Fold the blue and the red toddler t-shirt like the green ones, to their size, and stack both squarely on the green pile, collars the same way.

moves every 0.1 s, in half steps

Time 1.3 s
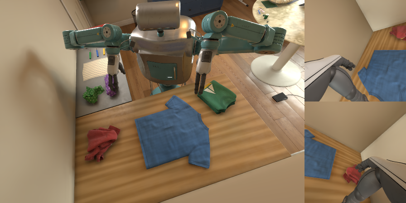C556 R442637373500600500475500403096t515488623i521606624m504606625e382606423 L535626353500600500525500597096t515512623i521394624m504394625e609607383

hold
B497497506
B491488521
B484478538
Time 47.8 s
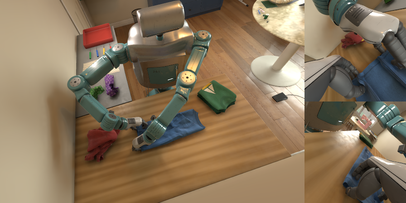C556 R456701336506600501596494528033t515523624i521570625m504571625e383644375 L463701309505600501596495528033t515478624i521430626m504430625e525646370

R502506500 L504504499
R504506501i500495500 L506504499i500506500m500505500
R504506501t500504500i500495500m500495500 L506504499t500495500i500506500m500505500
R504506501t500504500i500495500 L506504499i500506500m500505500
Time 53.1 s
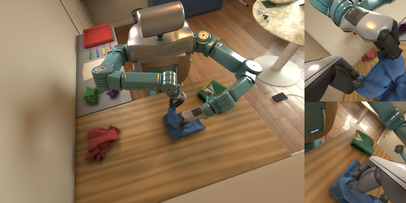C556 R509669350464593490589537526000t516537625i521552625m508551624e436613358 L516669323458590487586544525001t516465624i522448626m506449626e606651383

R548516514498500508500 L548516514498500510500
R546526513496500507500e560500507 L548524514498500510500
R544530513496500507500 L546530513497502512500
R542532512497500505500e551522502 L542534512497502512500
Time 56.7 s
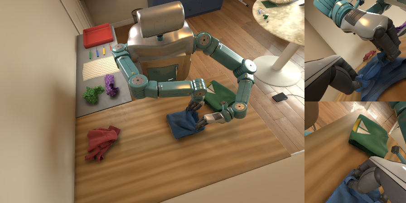C556 R533695357449585485582553523002t515539623i521555625m505556624e468636360 L540695330438577482573564522005t514464623i518444626m504444625e617670406

R502504500t500487500i499515500m498515501 L502502500t502510501i503486499m499486500
Rt500487501m499509501 L502502500t501511502i503488499m500490501
R500504500t500495500i500504500m500503500 L502504500t500505501i501496500m500496501
Lt500501500i501500500m500500501
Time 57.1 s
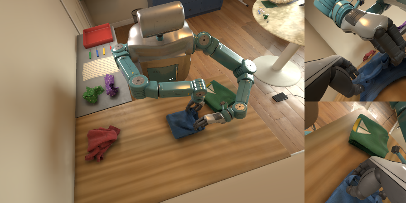C556 R533696357449585485582553524027t515526624i521568625m504568625e468637360 L540696330438576482573564522028t515475625i522431625m504432626e617671406

Rt500501500i500499500m500499500 Lt500499500i500502500m500501500
hold
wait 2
R510500502503500495500 L509500504501500494500
R519498505505500487500 L519498507503500488500
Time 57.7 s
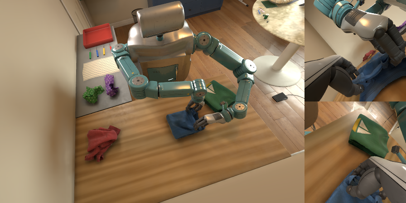C556 R534696357450586486582552524025t515527624i521567625m504567625e468637360 L541696330439577482574563522025t515474625i522433625m504433625e617670406

R527496509505500481500 L527496509504500483500
R527494509506500477500 L527494507505500481500
R521490507508502475500t500503500m500499500 L525490506508500477500
R514484503508504475500t500508498i500496499m500498499 L517486506508500477500
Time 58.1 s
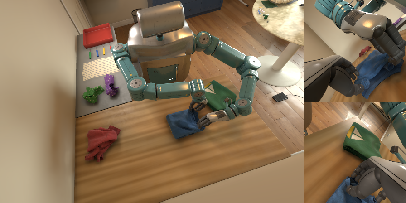C556 R539695359462592489588539525025t515527624i521567625m504567625e465640359 L546695332449584484581554524025t515474625i522433625m504433625e620664406

R507476504506508477500t501512497i500493499m500496499 L514474503508500475500
R503468505506510477500t500497501i500501501m500501501 L510466502508500475500
R499464504505514479500i500503501m500502501 L504462501508500475500
R497466503505516481500t499492502e462488488 L500466500508502477500
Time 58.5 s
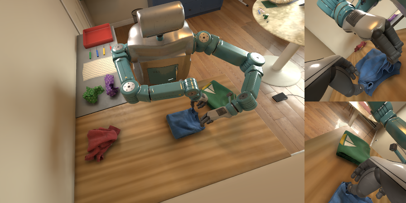C556 R541689360480598496596520520021t516530624i521565625m504566625e457640356 L550689333467594490590534526025t515474625i522433625m504433625e621657404

R491470502502520484500 L494470499507502481500
R484476498501522488500 L490474498504502483500
R474478496501524488500 L484476496504502484500
R468478494501524488500 L481476495504504484500
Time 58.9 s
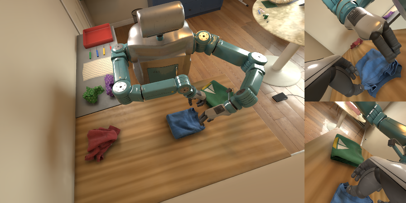C556 R539683360490600499599510504024t515527625i521566625m504567625e448637354 L548683332480598494594521526025t515474625i522433625m504433625e619652398

R463478493501524488500 L477478494504502484500e481476467
R459482492501524488500 L475482492504502484500e480476466
R463488493500520490500 L477486492503502488500e480482470
R473492493501514494500 L481492495504502493500
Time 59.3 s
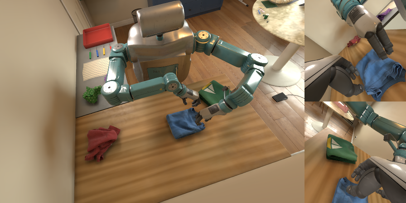C556 R531679359499600499599501488024t515527625i521566625m504567625e435636353 L544679331490599497596510525025t515474625i522433625m504433625e614648391

R486496497 L490496498
hold
hold
L500498500
hold
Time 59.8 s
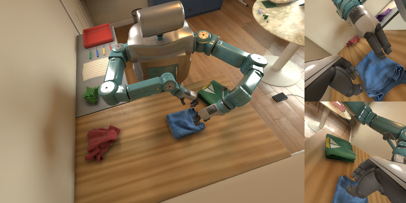C556 R529679358500600500599500485024t515527625i521566625m504567625e433636353 L543678331491600498597509524025t515474625i522433625m504433625e613647390

hold
R494500499500508500500t500495500i500505500m500505500 L496500499t500505500i500495500m500494500
R486498499500518500500t500493500i500507500m500507500 L495500497500500498500t500506500i500494500m500493500
R479498501500526498500 L491500496500502498500
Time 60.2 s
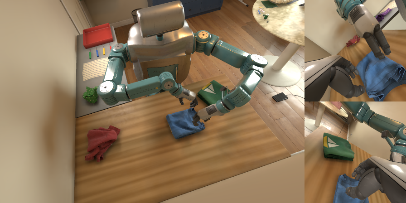C556 R528678358500600500598500479032t515523625i521570625m504571625e432636353 L542678331492600498597508524033t515477625i522429625m504428625e613647389

R477498501500532498500 L489500495502502499500m500498500
R475498500502536499500 L487500495502502499500
R475498500502538499500 L487500495502502499500t500501500
R476498498500536498500 L489500495502502499500
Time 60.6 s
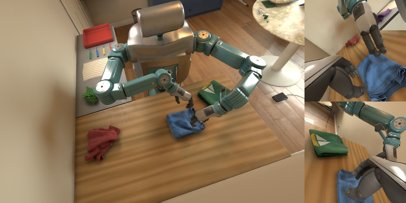C556 R522678359502600501588499452038t515520625i521573625m504574625e428635354 L539678330493600500597507523038t515480625i522427625m504426625e610647387

R476498498500536500500 L487500495503502497500
R478498499502536500500e498484501 L487500495
R478498499502536499500 L487500495502502499500
R480498497500536498500 L486500497502502499500
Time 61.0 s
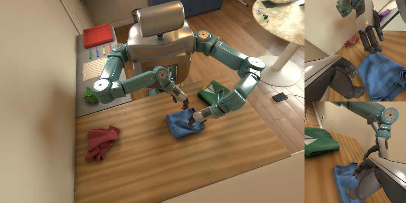C556 R517678358503600501572498431038t515520625i521573625m504574625e427632354 L536678329495600502598505521038t515480625i522427625m504426625e608647384

R480500497500536500500 L484500496
R482500498502536500500 L485500494502502499500
R482500498502536499500 L485500494502502499500
R482500498500536498500 L485500494502502499500
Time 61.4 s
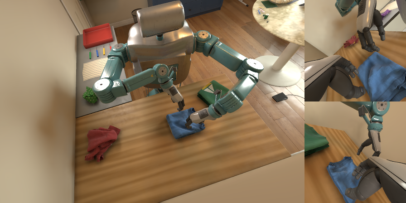C556 R513677358505600501551499414038t515520625i521573625m504574625e428632354 L533678328496600504598503520038t515480625i522427625m504426625e605646381

R482500498500536500500 L484500496500502498500
R484500498502536500500e516488500 L484500496502502499500
R484500496502536499500 L485500494502502499500
R484500496500536498500 L485500494502502499500
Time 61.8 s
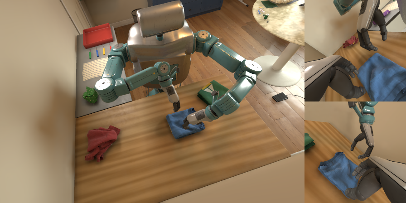C556 R510677357506600501530499405038t515520625i521573625m504574625e431630354 L530678327497600505598502519038t515480625i522427625m504426625e601646378

R486500497500536498500 L485500494502502499500
R488500497502536500500e522482501 L485500494503502497500
R488500497502536500500e523464506 L483500496
R489500495500536498500e519460507 L483500496500502498500
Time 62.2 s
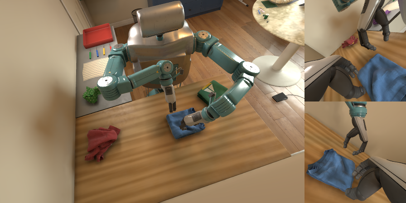C556 R507677356507600500500500400038t515520625i521573625m504574625e436627354 L527678326499600507598500518038t515480625i522427625m504426625e598645376

R491500496501536496500e515466506 L481500495502502499500
R489502493503536497500e515466508 L479504493505502497500
R490502491503536497500e514464510 L479504493503502497500
R492504492501536496500e516466510 L477502494503502497500
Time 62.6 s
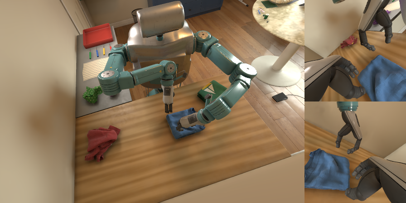C556 R505678355510599499473502404038t515520625i521573625m504574625e439619356 L522679325501600509599497516038t515480625i522427625m504426625e593645373

R494506492501536496500e517474508 L477504494503502497500
R492506490501536496500e514490503 L477506492503502497500
R493506488501536496500e510498500 L477506494
R495508488501534496500e516494504 L475506494502502499500
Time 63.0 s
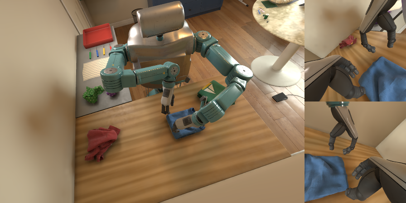C556 R504679352513599497449504414038t515520625i521573625m504574625e442616357 L517680324503599511599495514038t515480625i522427625m504426625e588644370

R495510488501534496500e517488506 L477508494503502497500
R494512490501536496500e516494504 L479510495503502497500
R496512491501536496500e515506499 L479512495503502497500
R496514493501536496500e515516498 L481510495502502499500
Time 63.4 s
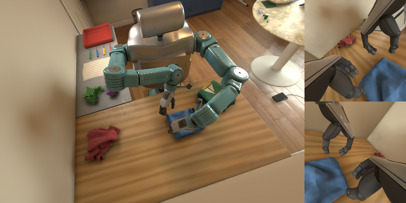C556 R503682350514599494429506430038t515520625i521573625m504574625e445615358 L513682323506599514599492512038t515480625i522427625m504426625e582644367

R496516493503536495500e510526494 L483512496502502499500
R498516493501536494500e510526494 L486514497503502497500
R497520495501534496500 L490520498505502497500
R497528497500526498500e508532494 L495526497
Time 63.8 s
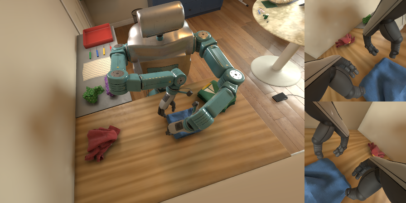C556 R502686349516598491413509451038t515520625i521573625m504574625e448621356 L510686322508598516599490511038t515480625i522427625m504426625e578645366

R498536500500516498500e498592483 L496534499
R498540500500508498500e494610484 L496538499500500498500
R497540497e496578493 L498540500
R498522500500502500500 L500522500
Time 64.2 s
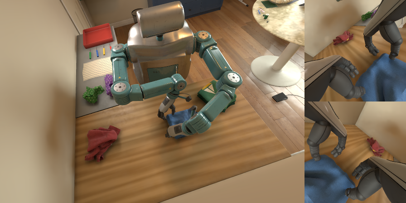C556 R502693349516598491411510456038t515520625i521573625m504574625e447637354 L510693322509598517599489511038t515480625i522427625m504426625e577649366

R500508502
hold
hold
R502506500 L500506500
R502512500 L500512500
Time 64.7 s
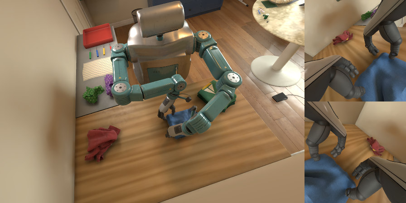C556 R501694349516598491411510456038t515520625i521573625m504574625e447639354 L510694322509598517599489511038t515480625i522427625m504426625e577649366

R500518500 L500518500
R500520500e498522500 L500520500
R500522500e500526500 L500522500
R500522500e500522502 L500522500
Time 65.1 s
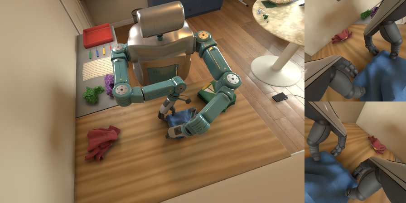C556 R502698349516598491411510456038t515520625i521573625m504574625e447643354 L510698322509598517599489511038t515480625i522427625m504426625e577652366

R500518500 L500518500
R500512500 L500512500
L500508500
hold
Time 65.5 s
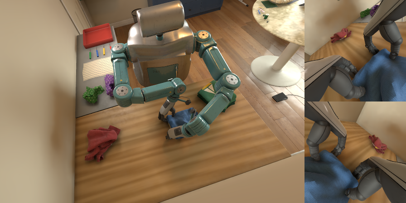C556 R502701349516598491411510456038t515520624i521573625m504573625e447644354 L510701322509598517599489511038t515480625i522427625m504426625e576653367

R500504500
hold
Rt500504500i500498500m500498500 Lt500496500i500502500m500503500
R502504500t500506500i500496500m500495500 L502504500t500494500i500505500m500505500
R504504501t500506500i500496500 L504504501m500505500
R504504501t500506500i500496500m500496500 L506504501t500494500i500505500m500505500
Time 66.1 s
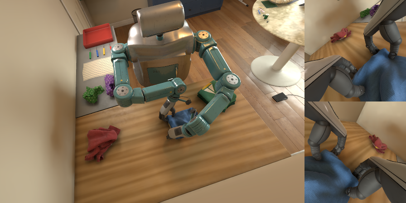C556 R502701349516598491411511456030t515524625i521570625m504569625e448645354 L510701322509598517599489511030t515477625i522431625m504431625e577653367

R504504501t500506500i500496500m500495500 L506504501t500494500i500505500m500505500
R504504501i500496500 L506504501t500494500i500505500m500505500
R506504501t500506499i500495500m500495500 L506504501t500493499i499505500m500505500
R506504499t500506499i500495500m500495500 L506504501t500493499i499505500m500505500
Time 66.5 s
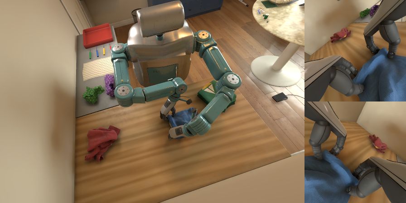C556 R503701349516598491411511456021t515528625i521565625m504564625e449645354 L511701322509598517599489511020t515472625i521437626m504437625e578653367

Rt500506500i500495500m500495500 L506504501t500493500i500506500m500505500
R504504501i500495500m500495500 L506504501t500494500i500506500m500506500
R506504501t501505500i500495500m500495500 L505504503t500493500i500506500m500506500
R506506501t501507499i500494500m500495500 L505506503t500497499i500507499m500506499
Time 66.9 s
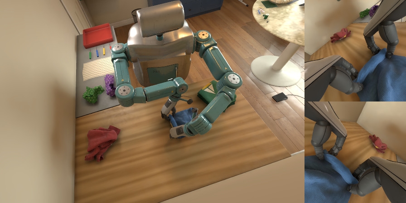C556 R504701350516598491411511456012t514532625i521560626m504558626e450645355 L512700323509598516599489511012t514469626i521442626m504442626e579653368

R506506501t501507500i500494500m500494500 L506506501i500508499m500507499
R506506501t501503499i500493499m500494499 L508506502i500508499m500507499
R506506499t501501499i500492499m500493499 L508506500i500508499m500507499
Ri500492499m500493499 L506506499i500508498m500507499
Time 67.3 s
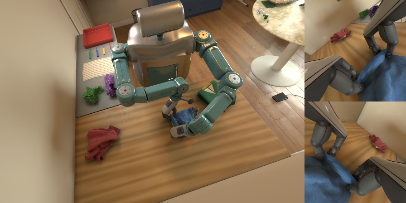C556 R505701350516598490411511456008t515531625i521555627m504554626e451645355 L513700323509598517599489511009t515471625i522447626m504447627e579653368

Ri500492498m500493499 Lt501489497i499508497m500505497
Rt500504499i500495498m500498498 Lt503473491i498516493m501509495
Rt501520494i498488495m501494496 Lt505460482i496524487m501513492
Rt503534487i497479490m501489494 Lt506457479i498526485m501514492
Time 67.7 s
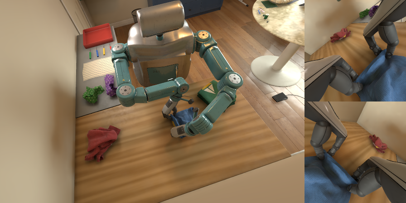C556 R506701350516598490411511456005t515532625i521552626m504552626e451645355 L513700323509598517599489511003t514469625i519451625m507450625e580653368

Rt505542479i497473485m501485491
Rm501485491
Rm501484491
Lm499514492
Ri497474486 Lt505458479i496526485
R501502502t506540480 L502502500
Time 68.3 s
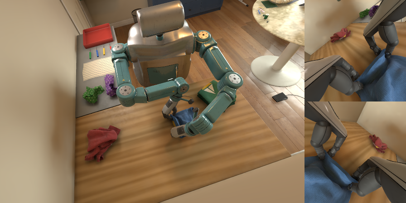C556 R506701350516598490411511456003t515533624i521551625m506553626e451645355 L513700323509598517599489511003t515468624i521451625m505449626e580653368

R503488503 L506490501
R508472502500498498500t506541479i497473485m500483491e504478499 L510474502500500498500m500515492e509478498
R512454503501498496500e504460499 L512454503i496527485
R513442505e508450502 L514440503500500498500
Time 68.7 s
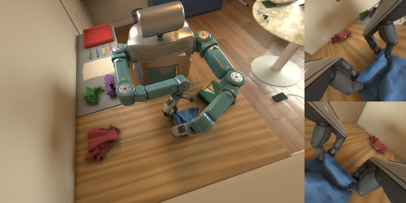C556 R507695350518598491411512456003t514533624i521550625m503552626e452641355 L515695323510598517599488511003t515468625i522450625m504450626e581649368

R515436508500498498500i497473485e511440505 L517436504500498498500t505458479
R517436508e510426509 L519436507500498498500
R517438506500496498500e513420514 L521436507500496498500t506457479
R517438504500494500500t506542479e514416520 L521436505500494500500
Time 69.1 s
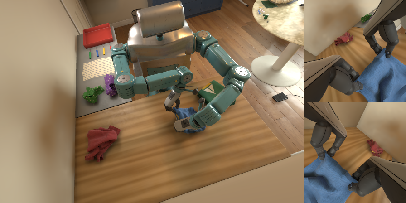C556 R510682351519598491412513454003t514533624i521550625m502552626e454626357 L519682325511598517598487513003t515468625i521451625m504450626e585642368

R517436504500492502500e516416527 L523436506501492502500
R519434505499492504500m503483491e517422531 L525434506499492504500i496528484m501515491
R519436505499492504500e518442529 L525436506499492504500m501516491e515480508
R517440504499490504500e514448528 L525440506499492504500e522476512
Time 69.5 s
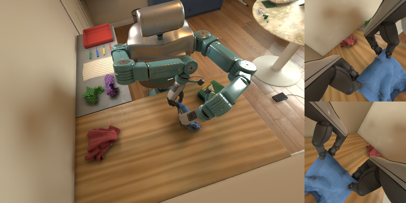C556 R514670352518598491414511450003t514533625i521550626m504552627e458610362 L523669326508598517598489518003t515468625i521451625m504450626e589637371

R510446500499488506500e510452527 L524448504499490504500
R507448498497486505500e503462521 L524448504497486505500
R501452494496480507500e494470515 L523452506496480507500
R499458489496474507500 L524458502496474509500
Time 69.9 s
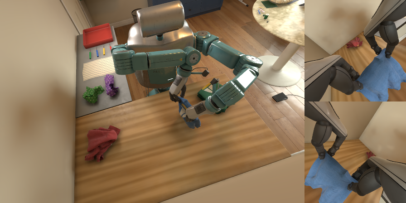C556 R516657352514599491420506440003t515533625i521550626m505552627e459602367 L529657327502599516596494529003t515468625i521451625m505450626e595632374

R498462483494472509500 L525462498494472509500
R497464481492472508500 L523464497494472509500
R495468478494472509500 L519468497494472509500
R494474476494472509500 L516474494494472509500
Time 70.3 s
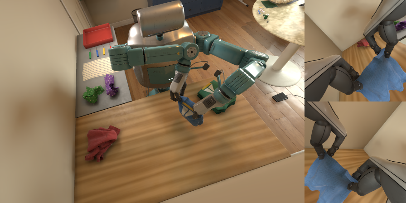C556 R515649348509599490434498425003t515534625i521550626m505552627e455598368 L533649326493599511588501548003t514468625i521451625m505449627e602630379

R494480474494472507500 L510480492494472507500
R492484473493472504500 L506484491494472507500
R489486470493472504500e465486502 L503486488493472504500
R488488466493472504500e462484503 L503488486493472504500
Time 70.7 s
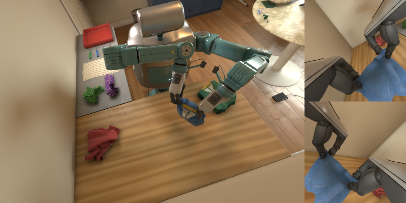C556 R513645342507599487451492413003t516534625i521551626m505552627e449596368 L534645324487599504576508565003t513468625i521451625m505449627e606629383

R486488464493470502500i496472485e459492498 L503490486493472504500
R487490462493470502500 L503492486493472504500
R485492459493472502500 L501494486495472505500
R486494457493472504500m501482490 L501492486495470505500
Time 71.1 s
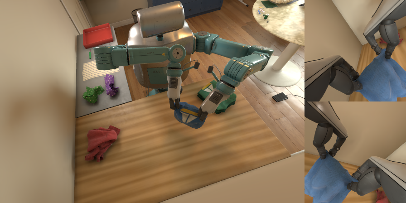C556 R510643334508598483471486405003t517533625i522550626m505552627e441595367 L535643321483598496560513579002t513467625i521451625m505449627e608628385

R484494457493472504500t504542478i496472484 L501492486493470502500e502484507
R484496457493470502500 L499494485493472502500
R484496457494470501500 L496496484493472502500
R484496455494472501500i496471484 L494498484494472501500
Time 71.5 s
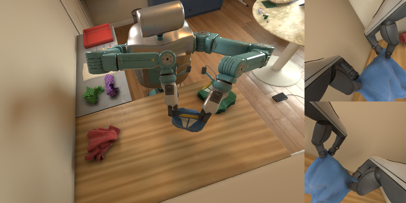C556 R507642326509598481490482402002t517534625i521551626m503551627e431598365 L535642318483598489544518588002t512467625i521451625m505448627e608625385

R485496453494472501500 L492496482494470501500
R485496453494470501500 L490496483494470501500
R483498451494470501500 L486498482492470500500t508458479
R485498453494474499500e462520497 L484498482492472500500
